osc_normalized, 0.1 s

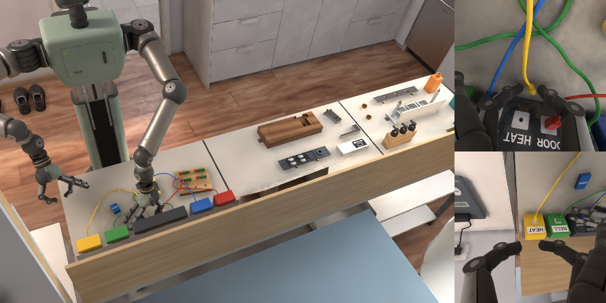R 589 -241 191, 58 16 -80, -18 98 6, 25, tips 0 -22 129, 23 102 129, 0 20 131, -23 102 130. L 683 69 22, 31 -3 -95, -14 99 -8, 22, tips 0 21 145, 23 -102 129, 0 -19 147, -23 -101 131. Base. Camera 1572 -81 1558, -56 30 -77, 39 92 7

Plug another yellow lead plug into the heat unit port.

[0.000, 0.000, 0.000, 0.000, 0.000, 0.000, 0.61, 0.000, 0.000, 0.000, 0.000, 0.000, 0.000, 0.000, 0.000, 0.000, 0.000, 0.000, 0.000, 0.000, 0.000, 0.000, 0.000, 0.000, 0.000, 0.78, 0.000, 0.000, 0.000, 0.000, 0.000, 0.000, 0.000, 0.000, 0.000, 0.000, 0.000, 0.000, 0.000, 0.000, 0.000]
